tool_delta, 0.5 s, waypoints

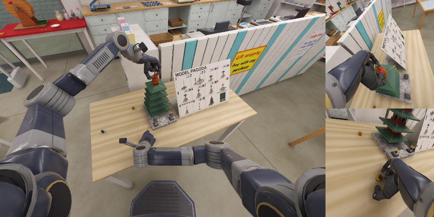R -120 683 279, -31 94 13, 38 0 92, 31, tips 16 15 107, 16 78 108, 6 43 74, -10 40 66, -21 39 60. L -37 391 513, 27 94 -23, -61 -2 -80, 11, tips 17 -28 107, 18 -62 108, 6 -45 62, -10 -43 56, -22 -42 51. Base. Camera 681, 0 79 61, 100 0 0

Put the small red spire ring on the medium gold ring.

R499500501500500500498t501504499i500496500m500500500l500500500 L499501503500500500489t499497498i502509495m500500500r500500500l500500500 B500500500
